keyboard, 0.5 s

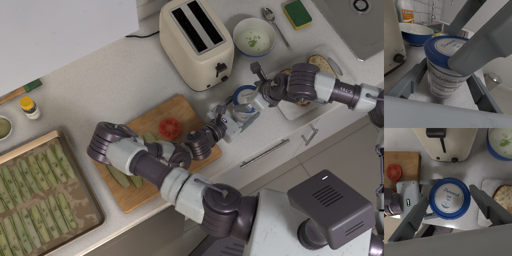R 215 1422 647, -34 90 29, 64 -1 77, 95. L 219 1486 646, 70 22 68, 70 0 -72, 82. Camera 1551, 3 93 36, 100 -3 0

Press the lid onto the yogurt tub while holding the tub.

R> d2 f4 i3 j4 x7 L> x6
